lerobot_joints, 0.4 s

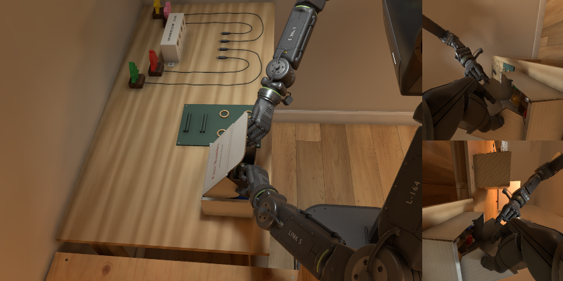R joints 35 42 -88 101 -39 -5 29, 413 -15 142, 68 30 -67, -24 95 18, 16, tips 13 19 104, 13 60 105, 5 36 63, -9 33 55, -18 32 50. L joints 31 56 -82 100 -1 10 -10, 412 125 141, 68 -30 -67, 23 95 -18, 16, tips 12 -19 105, 12 -59 105, 5 -36 62, -8 -34 56, -18 -33 51. Torso joints 932. Base. Camera 344 646 983, 15 -61 -78, -99 -12 -10
{"right_j1.pos": 35.3, "right_j2.pos": 41.9, "right_j3.pos": -88.4, "right_j4.pos": 100.7, "right_j5.pos": -39.3, "right_j6.pos": -5.3, "right_j7.pos": 29.2, "right_grip.pos": 20, "right_thumb_x.pos": 12.7, "right_thumb_y.pos": 19.4, "right_thumb_z.pos": 104.5, "right_index_x.pos": 12.5, "right_index_y.pos": 59.6, "right_index_z.pos": 105.0, "right_middle_x.pos": 5.2, "right_middle_y.pos": 36.5, "right_middle_z.pos": 62.9, "right_ring_x.pos": -8.5, "right_ring_y.pos": 33.4, "right_ring_z.pos": 55.1, "right_little_x.pos": -18.3, "right_little_y.pos": 32.3, "right_little_z.pos": 49.9, "left_j1.pos": 30.8, "left_j2.pos": 56.3, "left_j3.pos": -82.3, "left_j4.pos": 100.5, "left_j5.pos": -0.5, "left_j6.pos": 10.4, "left_j7.pos": -10.1, "left_grip.pos": 20, "left_thumb_x.pos": 12.1, "left_thumb_y.pos": -19.3, "left_thumb_z.pos": 104.5, "left_index_x.pos": 12.4, "left_index_y.pos": -59.3, "left_index_z.pos": 105.5, "left_middle_x.pos": 5.1, "left_middle_y.pos": -36.3, "left_middle_z.pos": 62.5, "left_ring_x.pos": -8.4, "left_ring_y.pos": -34.0, "left_ring_z.pos": 55.7, "left_little_x.pos": -18.2, "left_little_y.pos": -32.8, "left_little_z.pos": 50.5, "t1.pos": 932.5, "forward.pos": 0.0, "left.pos": 0.0, "turn_left.pos": 0.0}

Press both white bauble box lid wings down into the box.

{"right_j1.pos": 35.0, "right_j2.pos": 42.5, "right_j3.pos": -87.8, "right_j4.pos": 100.8, "right_j5.pos": -39.4, "right_j6.pos": -4.8, "right_j7.pos": 29.2, "right_grip.pos": 18, "right_thumb_x.pos": 13.3, "right_thumb_y.pos": 20.8, "right_thumb_z.pos": 104.3, "right_index_x.pos": 12.7, "right_index_y.pos": 59.7, "right_index_z.pos": 104.7, "right_middle_x.pos": 5.2, "right_middle_y.pos": 36.4, "right_middle_z.pos": 62.9, "right_ring_x.pos": -8.6, "right_ring_y.pos": 33.8, "right_ring_z.pos": 54.4, "right_little_x.pos": -17.6, "right_little_y.pos": 32.5, "right_little_z.pos": 49.1, "left_j1.pos": 30.8, "left_j2.pos": 56.7, "left_j3.pos": -82.3, "left_j4.pos": 100.3, "left_j5.pos": -0.5, "left_j6.pos": 10.9, "left_j7.pos": -10.1, "left_grip.pos": 19, "left_thumb_x.pos": 12.5, "left_thumb_y.pos": -20.7, "left_thumb_z.pos": 104.3, "left_index_x.pos": 12.2, "left_index_y.pos": -59.6, "left_index_z.pos": 105.5, "left_middle_x.pos": 5.8, "left_middle_y.pos": -36.4, "left_middle_z.pos": 62.1, "left_ring_x.pos": -8.5, "left_ring_y.pos": -34.5, "left_ring_z.pos": 55.5, "left_little_x.pos": -18.0, "left_little_y.pos": -32.8, "left_little_z.pos": 50.7, "t1.pos": 932.5, "forward.pos": 0.2, "left.pos": 0.1, "turn_left.pos": 0.0}
